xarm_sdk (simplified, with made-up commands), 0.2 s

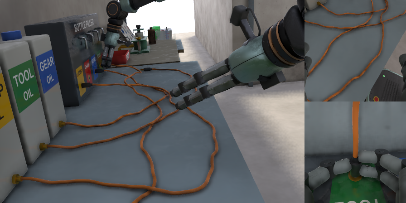R 565 -567 44, 33 3 -94, 10 99 6, 7, tips 0 -13 129, 12 10 131, -12 13 132. L 341 215 143, 37 -76 -53, -90 -44 0, 126, tips 0 75 145, 12 -74 147, -12 -74 147. Base. Camera 492 711 301, -8 -94 -32, -99 11 -10
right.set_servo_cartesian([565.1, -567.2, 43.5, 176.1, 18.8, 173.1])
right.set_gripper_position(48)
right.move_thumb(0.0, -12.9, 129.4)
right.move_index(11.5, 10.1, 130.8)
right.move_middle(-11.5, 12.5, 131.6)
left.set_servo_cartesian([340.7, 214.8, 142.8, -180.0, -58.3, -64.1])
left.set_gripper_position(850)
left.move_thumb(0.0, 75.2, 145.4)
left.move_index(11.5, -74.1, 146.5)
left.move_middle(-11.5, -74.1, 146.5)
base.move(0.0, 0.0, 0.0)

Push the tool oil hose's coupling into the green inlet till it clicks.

right.set_servo_cartesian([578.9, -568.5, 47.3, 176.1, 19.0, 173.1])
right.set_gripper_position(0)
right.move_thumb(0.0, 11.8, 108.5)
right.move_index(11.5, -10.9, 115.8)
right.move_middle(-11.5, -12.7, 114.6)
left.set_servo_cartesian([340.7, 215.2, 142.6, -180.2, -58.3, -63.9])
base.move(0.1, 0.0, 0.0)
